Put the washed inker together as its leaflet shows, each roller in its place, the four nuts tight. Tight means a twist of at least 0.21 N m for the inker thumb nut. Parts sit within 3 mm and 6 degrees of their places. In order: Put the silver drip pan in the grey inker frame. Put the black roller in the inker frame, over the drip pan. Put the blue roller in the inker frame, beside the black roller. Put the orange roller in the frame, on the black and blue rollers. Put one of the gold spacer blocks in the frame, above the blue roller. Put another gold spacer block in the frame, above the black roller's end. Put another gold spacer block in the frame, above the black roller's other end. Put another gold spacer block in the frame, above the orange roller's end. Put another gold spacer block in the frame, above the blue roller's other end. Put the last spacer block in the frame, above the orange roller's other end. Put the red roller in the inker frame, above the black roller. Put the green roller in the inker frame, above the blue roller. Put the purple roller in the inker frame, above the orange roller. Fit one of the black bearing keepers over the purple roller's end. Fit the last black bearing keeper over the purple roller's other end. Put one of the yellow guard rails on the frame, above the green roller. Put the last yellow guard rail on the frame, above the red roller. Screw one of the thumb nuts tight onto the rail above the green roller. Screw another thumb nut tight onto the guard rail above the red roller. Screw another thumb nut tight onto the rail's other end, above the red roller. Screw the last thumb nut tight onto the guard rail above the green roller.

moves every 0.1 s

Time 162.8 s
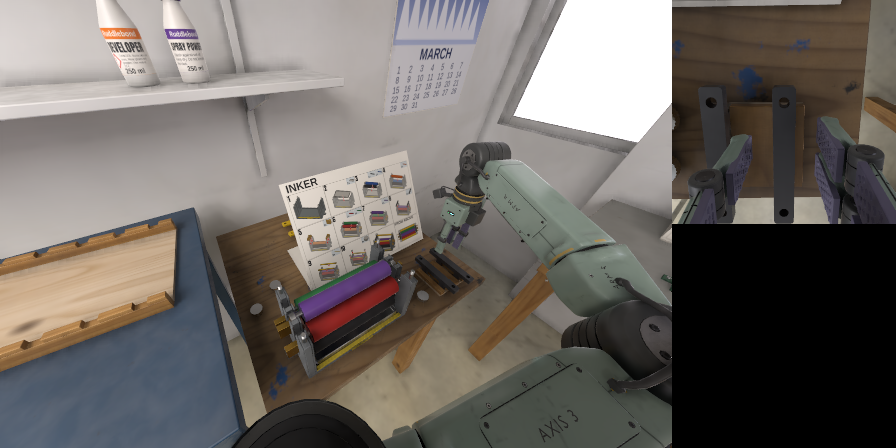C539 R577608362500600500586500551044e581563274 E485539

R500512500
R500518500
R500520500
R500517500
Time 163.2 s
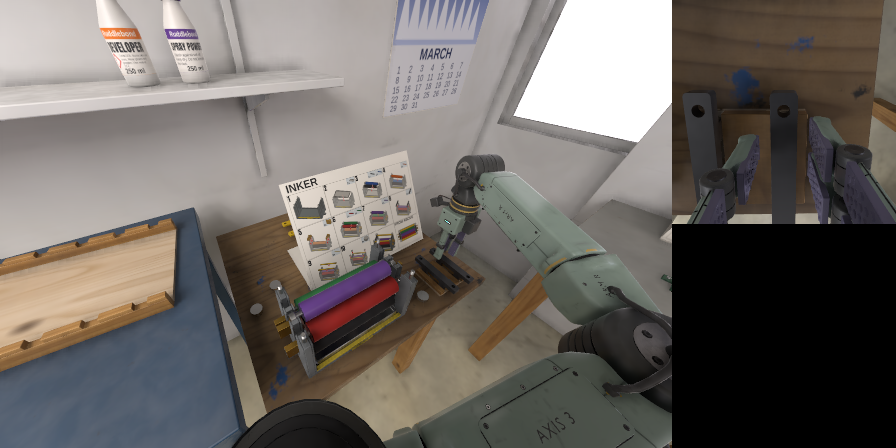C539 R577616362500600500586500551034e581566273 E485539

R500513500
hold
hold
hold
R500500500
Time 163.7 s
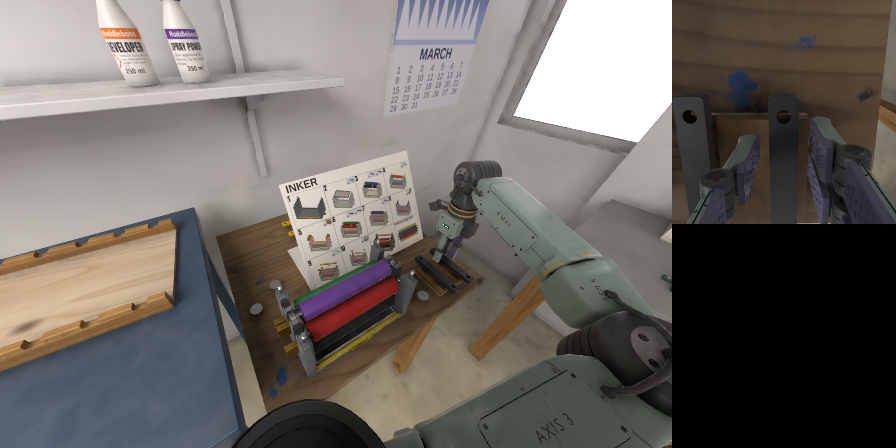C539 R578618362500600500586500551034e582568273 E485539

R500500500500500500466
hold
hold
hold
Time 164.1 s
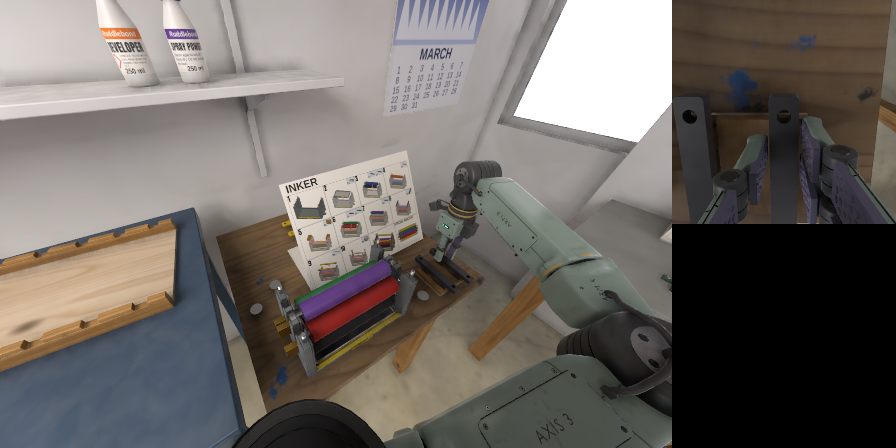C539 R578618362500600500586500551022e582568273 E485539

hold
hold
R500499500
R500490500
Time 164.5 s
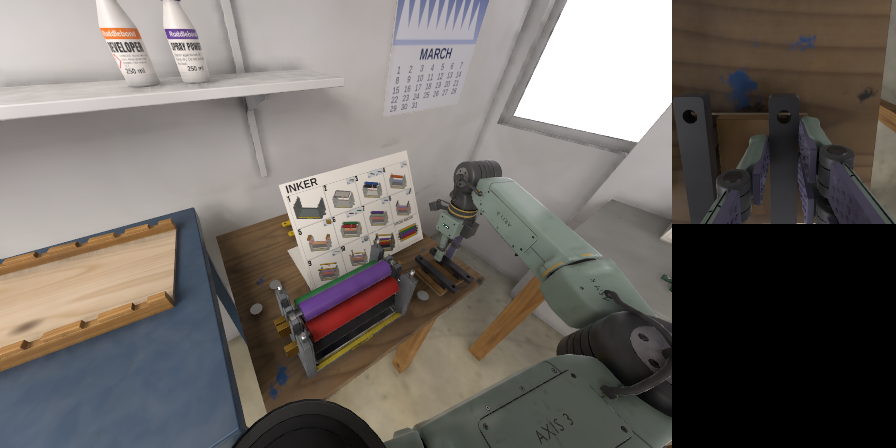C539 R577618362500600500586500551019e582568273 E485539

R499480500
R494470498
R487465495
R475462490500499500500e496470491
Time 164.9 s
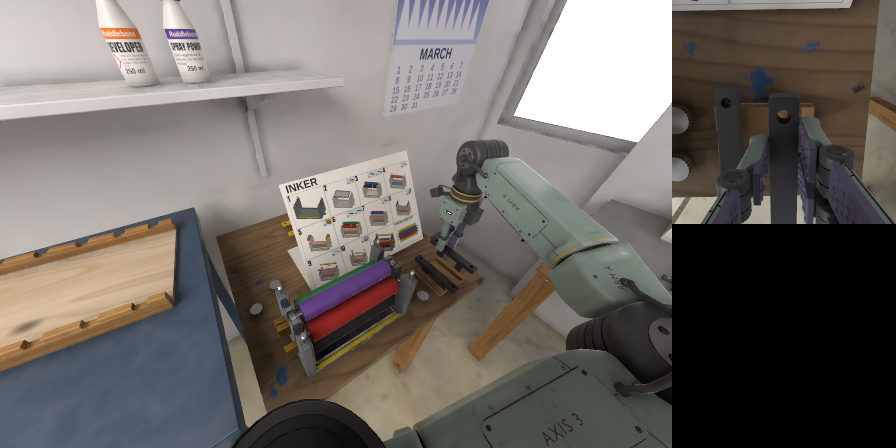C539 R575607361500600500586500551019e581562273 E485539

R464462485e495466489
R459462483e494471491
R457463483
R457464484
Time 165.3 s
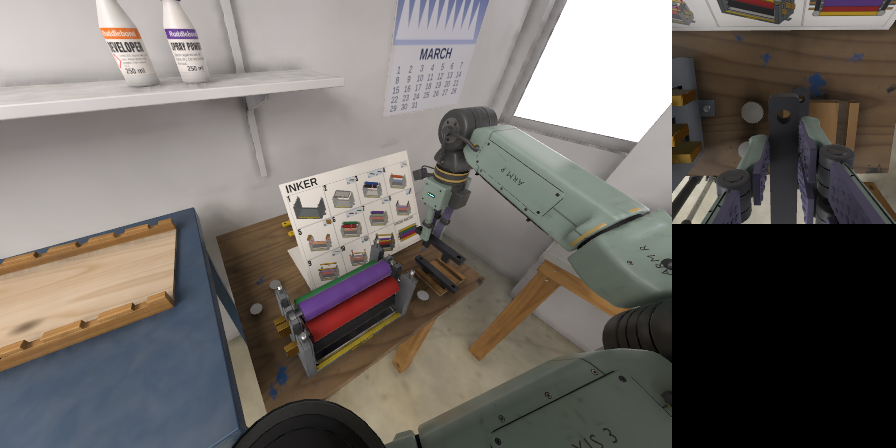C539 R559590355501600501586499552019e579549269 E485539

R456462483
R457463483e493483501
R457466483499499501500e495492507
R461477485e496497508
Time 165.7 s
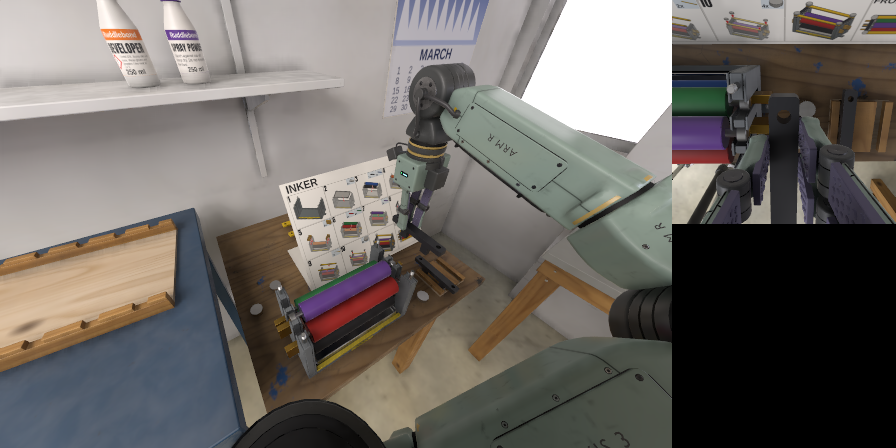C539 R538574346500600501585499553019e576542269 E485539

R467491487e499504509
R476507491e502509506
R486519495e505512502
R494524498
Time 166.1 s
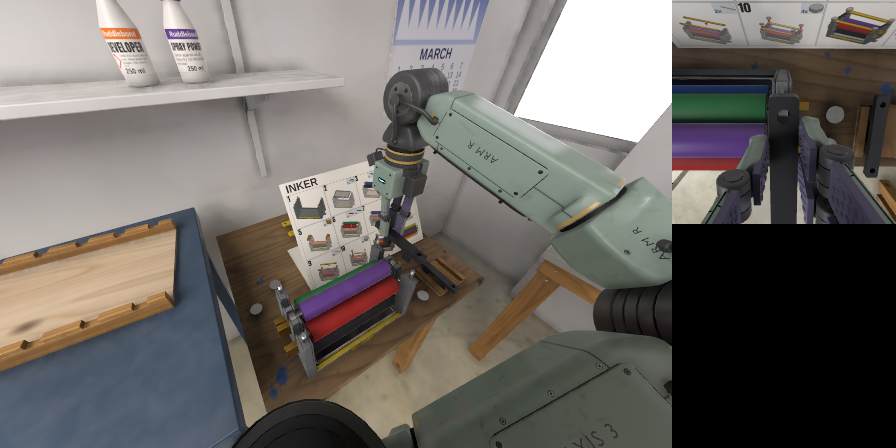C539 R529576343500600500585500553019e576544272 E485539

R498521499
R500513499
hold
hold
hold
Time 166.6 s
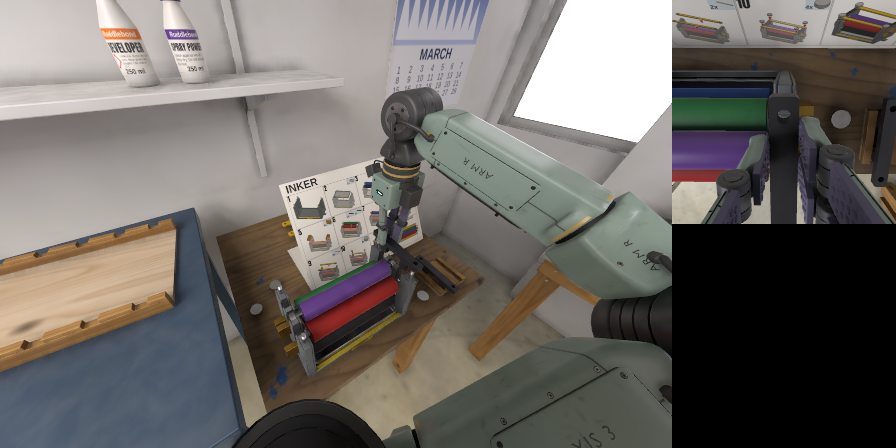C539 R529582343500600500585500552019e577547271 E485539

R500501501
R501503501
R500505501
R500507500
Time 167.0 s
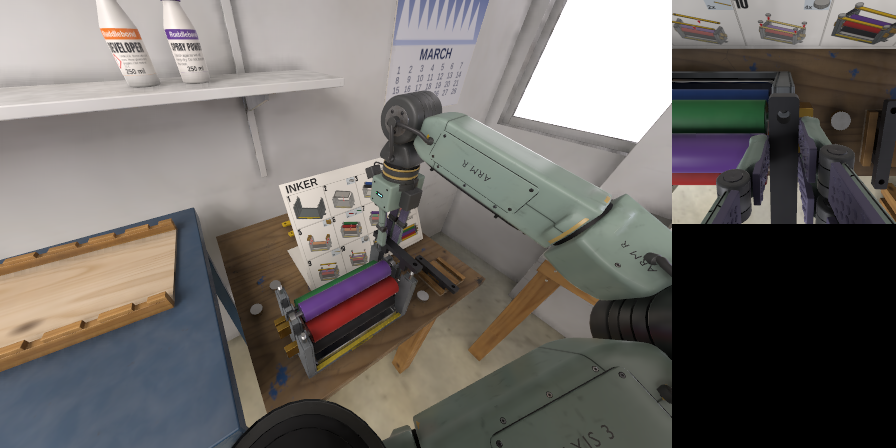C539 R529583343500600500585500553019e577548271 E485539

R500507500
R500506500
R500505500
R500505500
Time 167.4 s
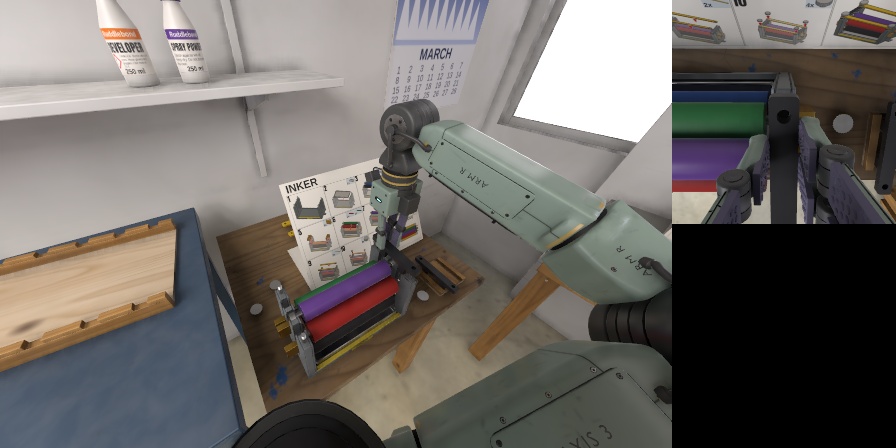C539 R529586343500600500585500553019e578549271 E485539

hold
hold
hold
R500501500
R500503500
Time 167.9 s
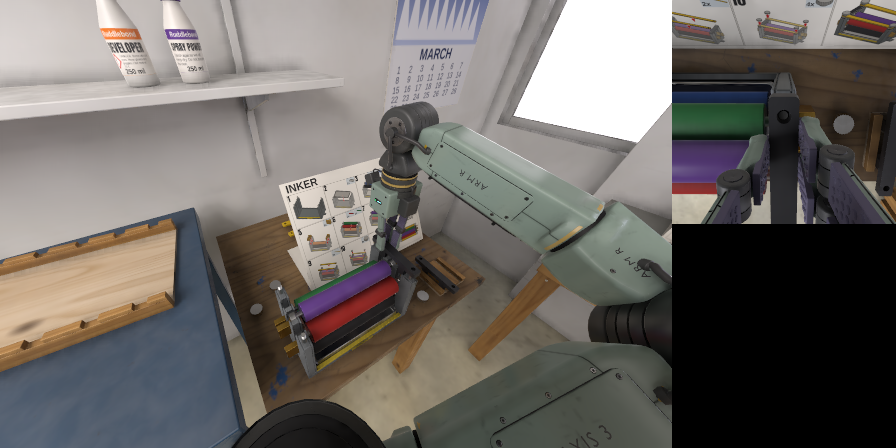C539 R529587343500600500585500553019e578550271 E485539

R500505500
R500506500
R500506500
R500505500
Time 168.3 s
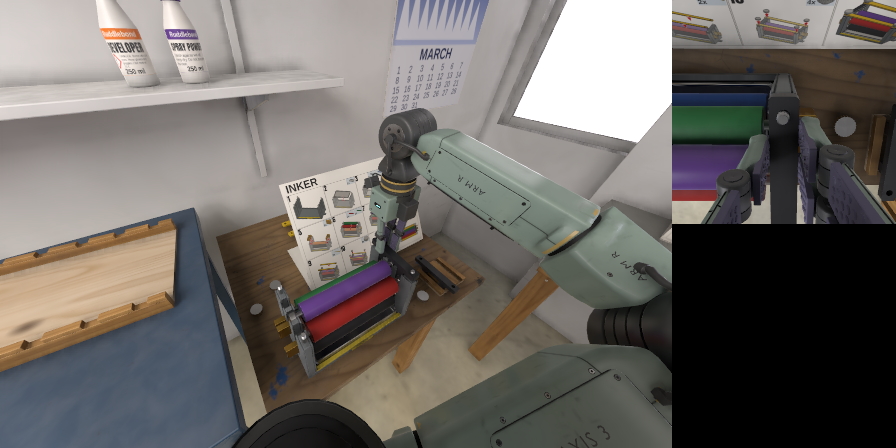C539 R529589343500600500585500553019e578551271 E485539

R500505499
R500506499
R500504500
hold
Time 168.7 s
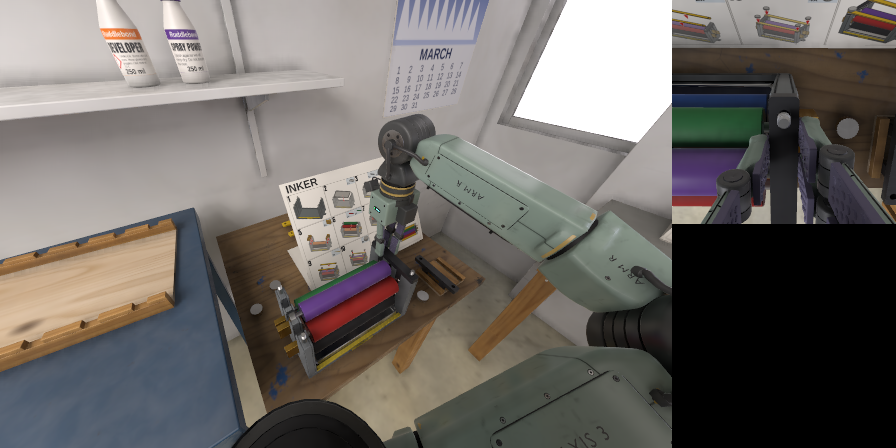C539 R529591343500600500585500553019e579552271 E485539

hold
R500501500500500500515
hold
R501500500
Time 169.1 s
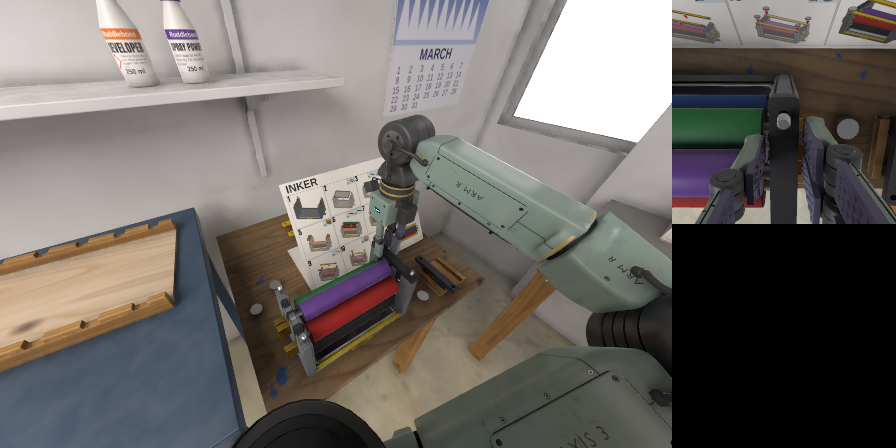C539 R529592343500600500585500553029e579552271 E485539

hold
hold
hold
R499494500
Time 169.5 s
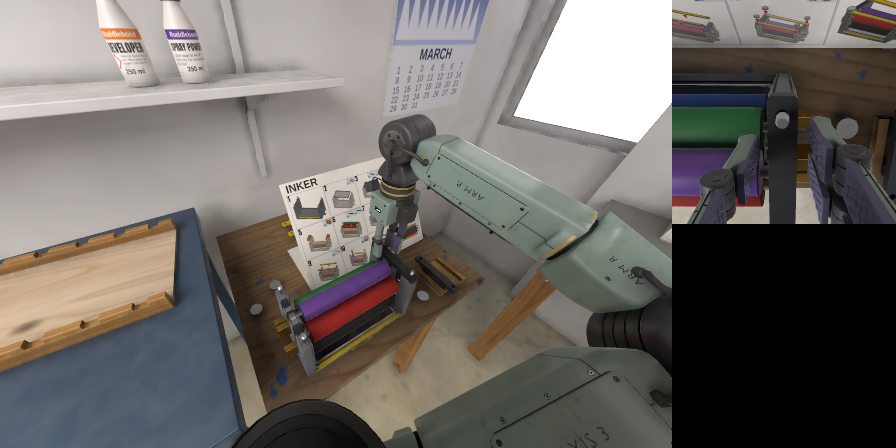C539 R529591343500600500585500553034e579552271 E485539

R499485500
R502477501
R506473502
R515477505
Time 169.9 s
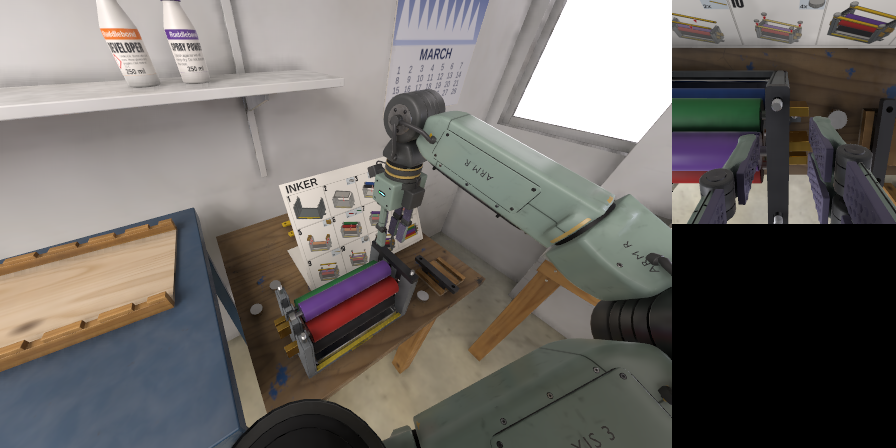C539 R531581344500600500585500553034e577548271 E485539

R527488509
R535503511e502498492
R536517512500501500500e503498487
R536530512e505507491
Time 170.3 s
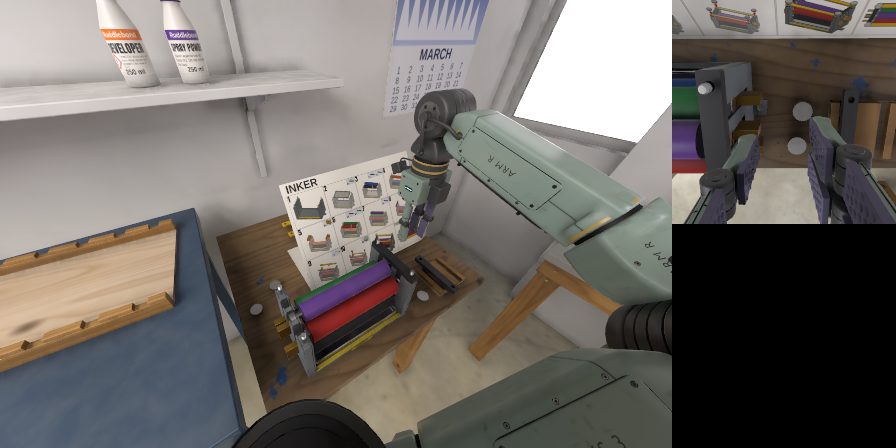C539 R545584348499600500586501552034e578547268 E485539

R536540512
R536545512501501499500
R536545511
R529537510
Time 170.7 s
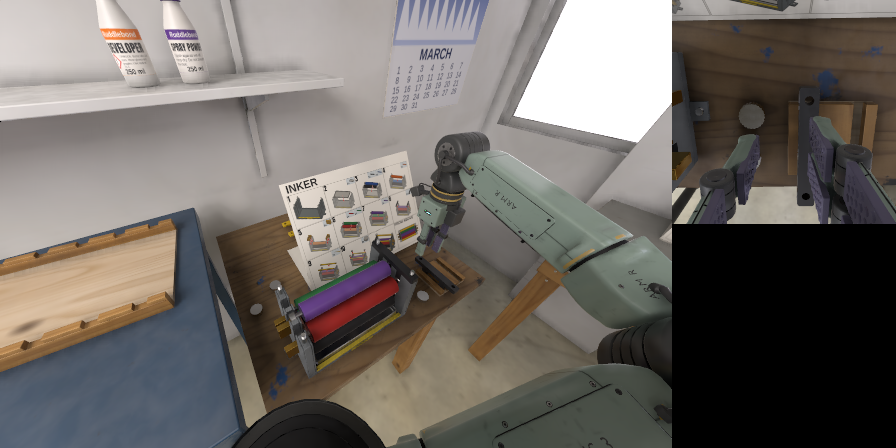C539 R559601353500600500586500551034e581556267 E485539

R520527507
R512516504
hold
hold
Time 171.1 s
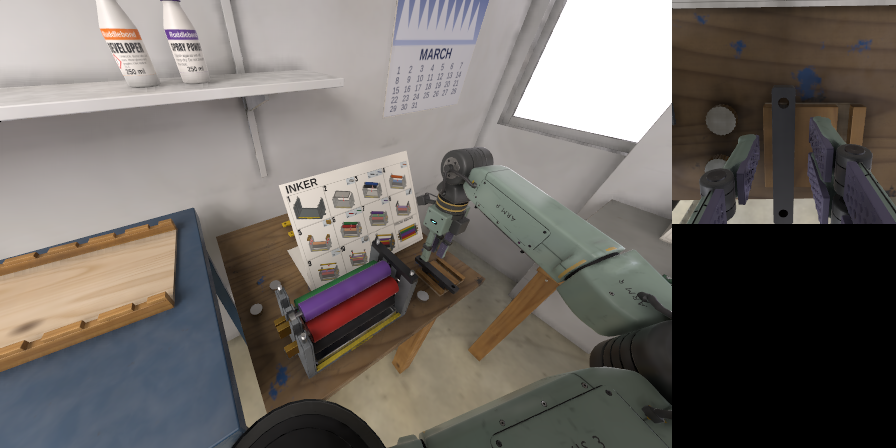C539 R565608355500600500586500551034e582560267 E485539

hold
hold
R500506500
R500512500
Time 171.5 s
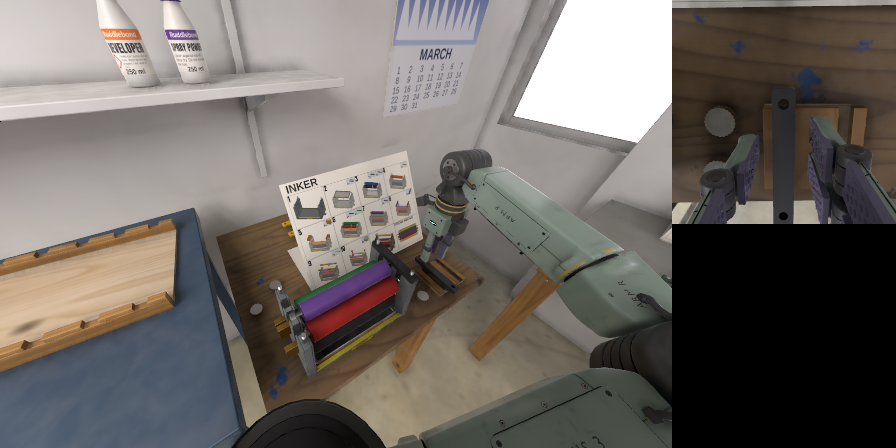C539 R565610355500600500586500551034e582561267 E485539

R500518500
R500520500
R500517500
R500512500
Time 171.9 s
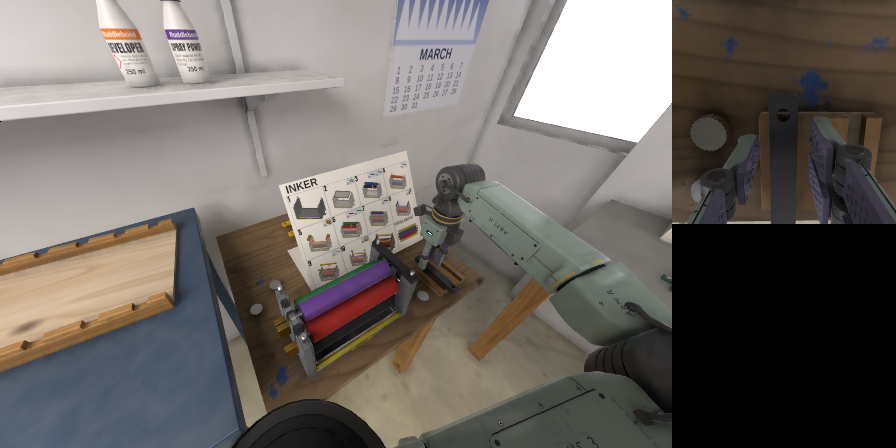C539 R565617355500600500586500551034e583564267 E485539

R500506500
hold
hold
R500500500500500500466
hold
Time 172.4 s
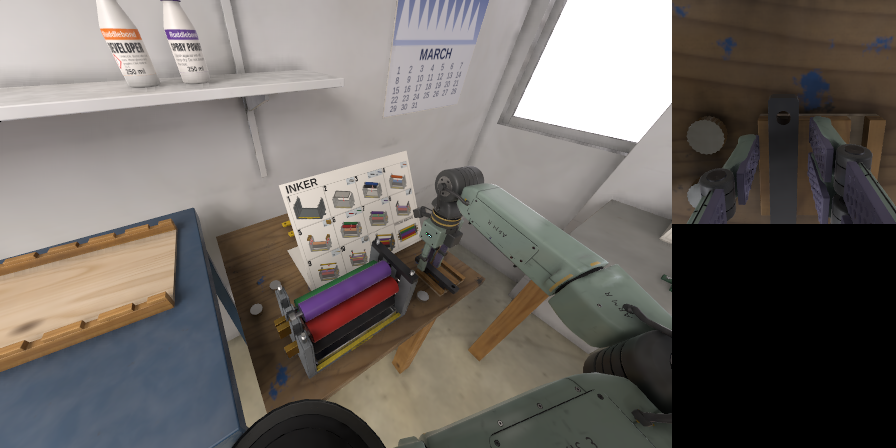C539 R565618355500600500586500551033e583565267 E485539

hold
hold
hold
hold
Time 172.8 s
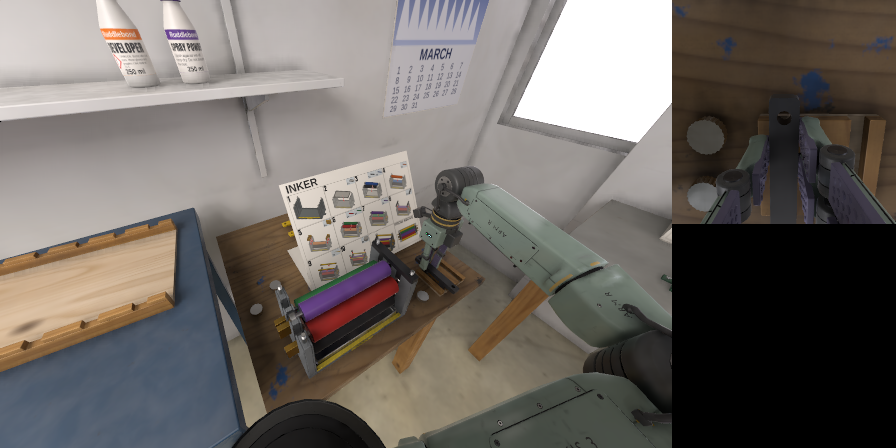C539 R565618355500600500586500551019e583565267 E485539

R500498500
R500490500
R499479499
R494467497
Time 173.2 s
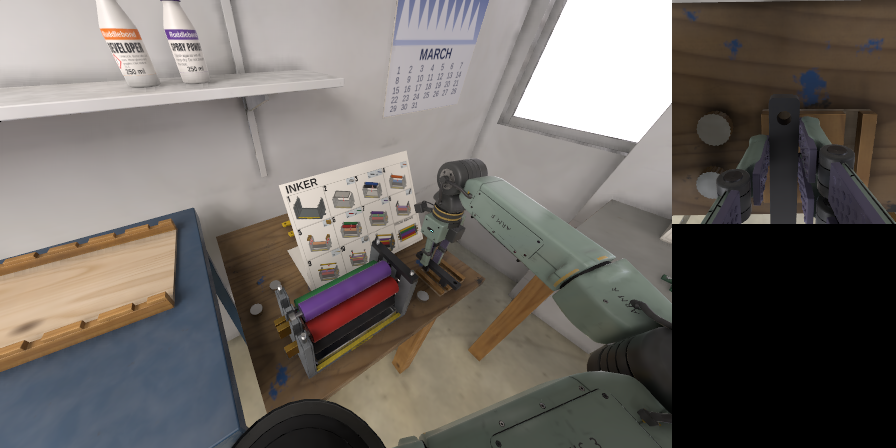C539 R564614355500600500586500551019e583563267 E485539

R487459494
R478455489
R470454485
R467454483
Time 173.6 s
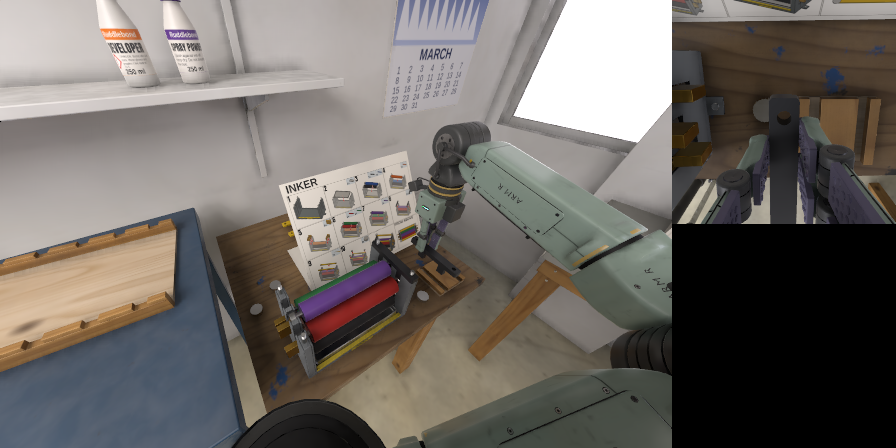C539 R554593350501600501586499551019e581553265 E485539

R466453483
R467454484
R467458484499499501500
R466470483e494490506
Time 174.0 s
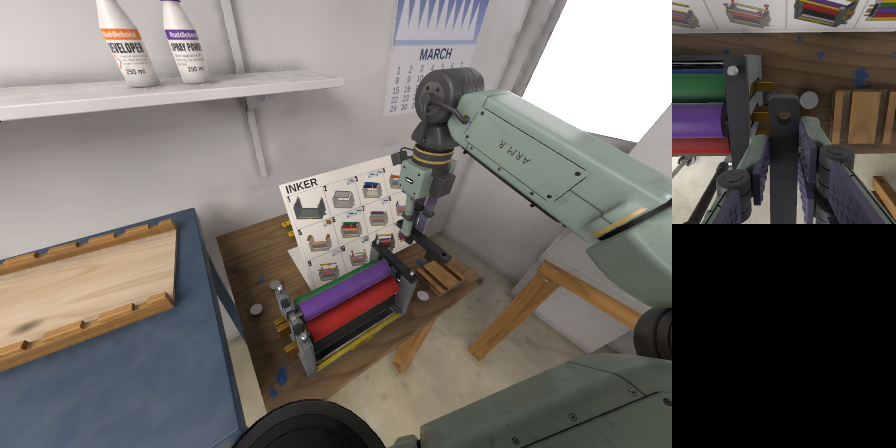C539 R540574342500600501586499552019e577542264 E485539

R463483482e499502509
R457493479e498500508
R450498476e497499509
R445500473e496500514
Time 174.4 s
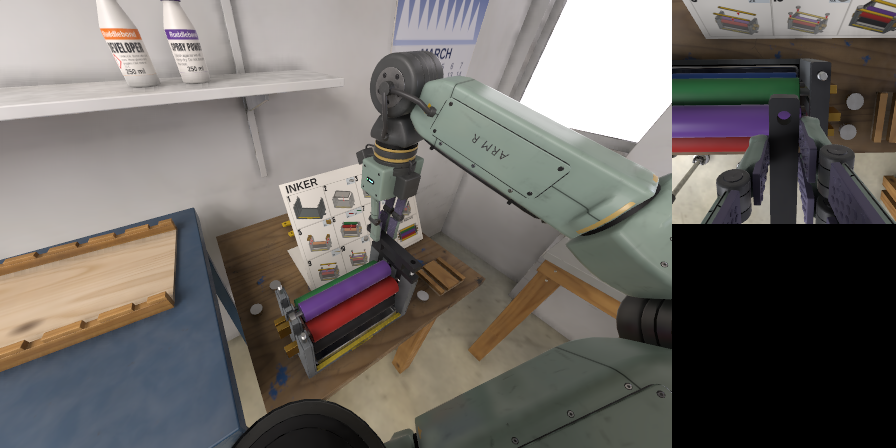C539 R520571333501600501586499552019e576541268 E485539

R445501473e494500520
R445501473e492498523
R446501474e489499529
R445500473499499501500e484497533
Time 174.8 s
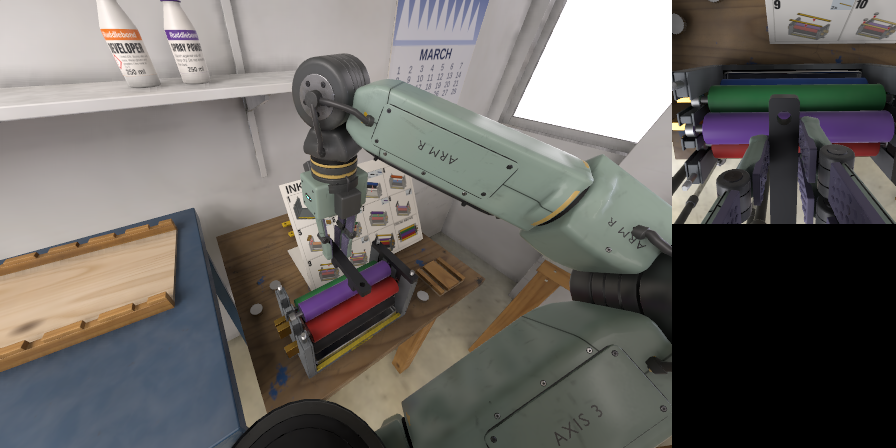C539 R497571321501600501585499552019e572540277 E485539

R446501473e480493533
R453502477e480492530
R460504480e480499532
R473512487e487506525
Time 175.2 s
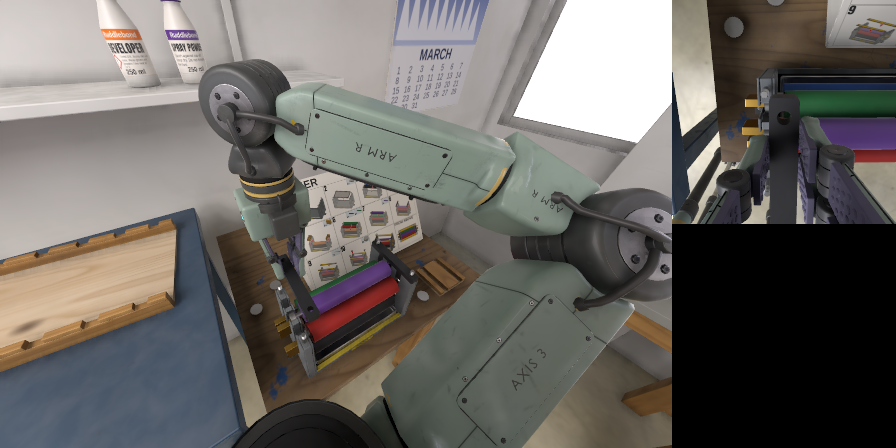C539 R480572312501600500585499552019e563537290 E485539

R485521493
R493524497
R498521499
R500513500
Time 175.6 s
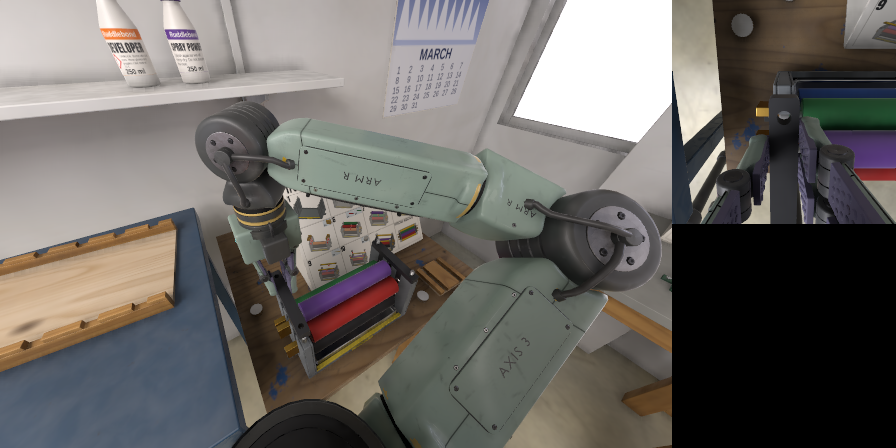C539 R476582310500600500585500552019e562541294 E485539

hold
hold
hold
R500501501
R500503501
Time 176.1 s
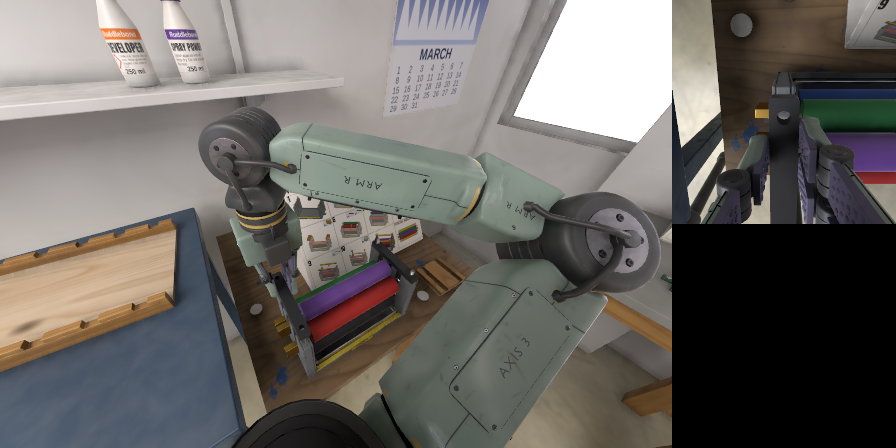C539 R476582310500600500585500552019e563541294 E485539

R500505500
R500506500
R500507500
R500506500
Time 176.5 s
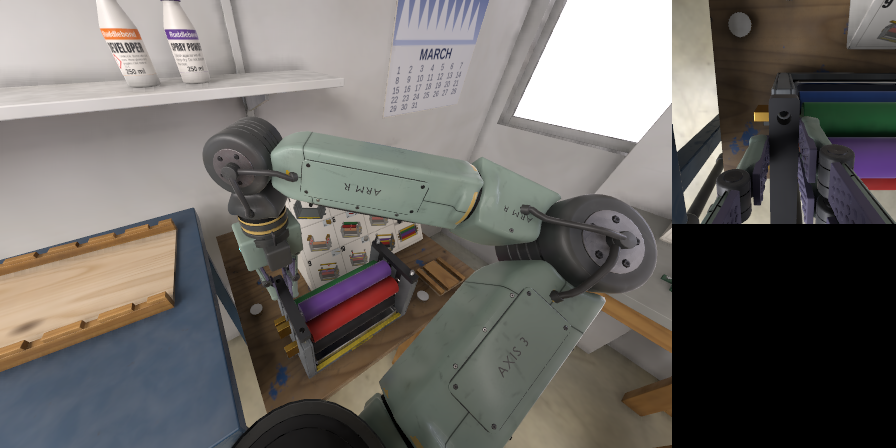C539 R476585310500600500585500552019e563542294 E485539

R500505500
R500505500
hold
hold
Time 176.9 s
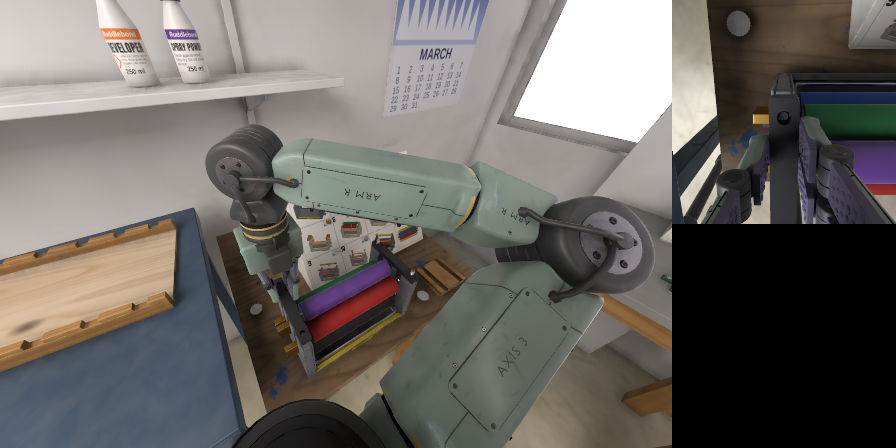C539 R476587310500600500585500553019e563543295 E485539

hold
R500501500
R500503500
R500505500
R500506500
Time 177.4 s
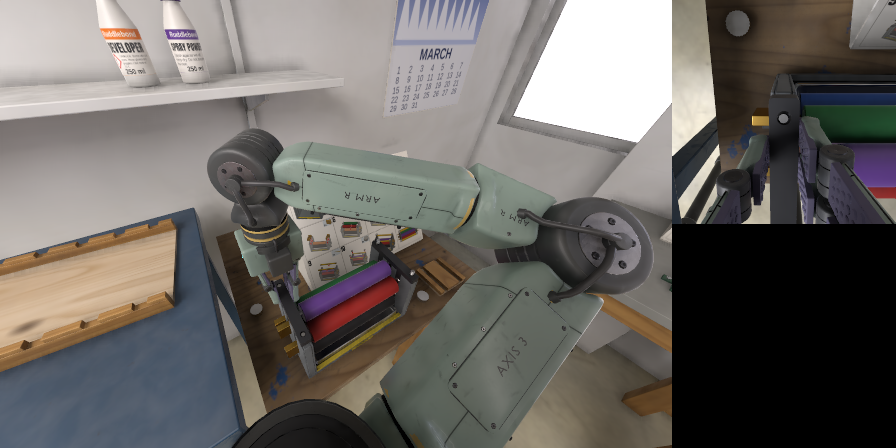C539 R476588310500600500585500552019e563543295 E485539

R500506500
R500505500
R500505500
R500505500
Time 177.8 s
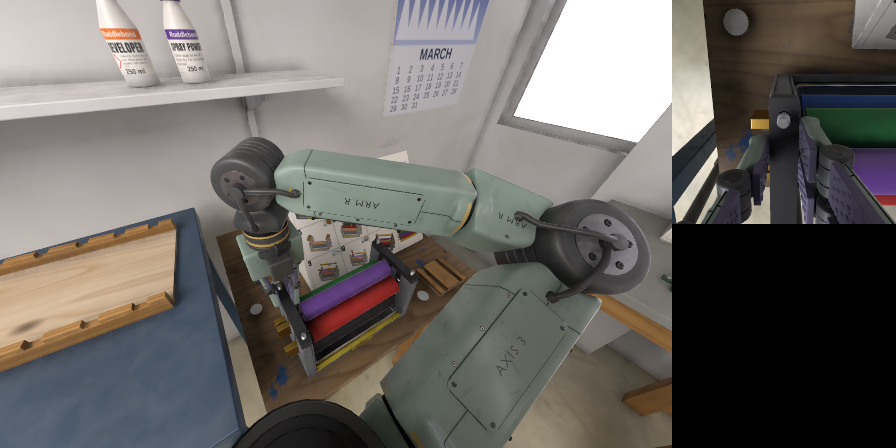C539 R476591310500600500585500553019e564544295 E485539

R500504500
hold
hold
R500500500500500500515
hold
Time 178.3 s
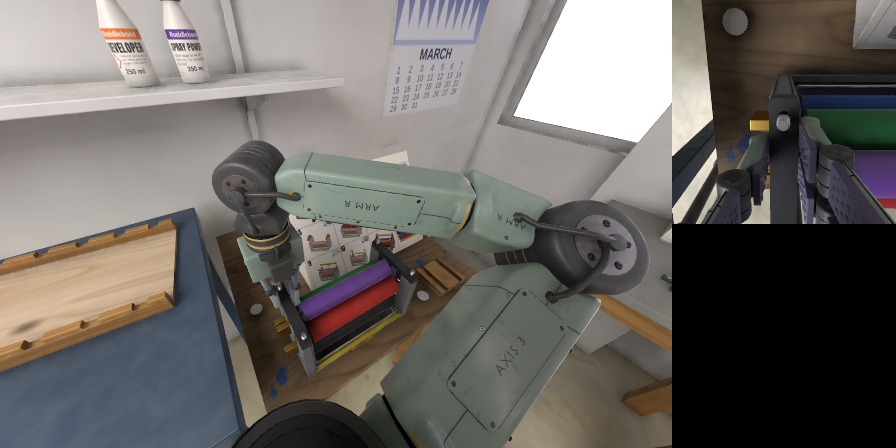C539 R476591310500600500585500553019e564545295 E485539

hold
hold
hold
hold
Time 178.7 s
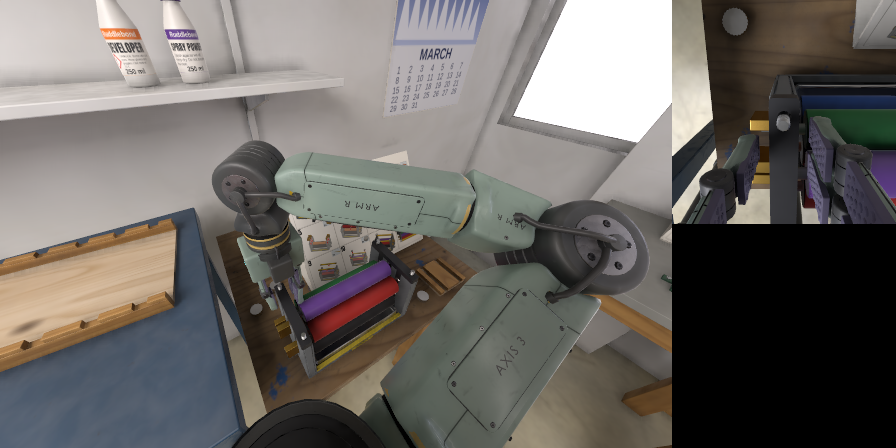C539 R476591310500600500585500553034e564545295 E485539

R500498500
R500491500
R500482500500499500500
R498474500500498500500
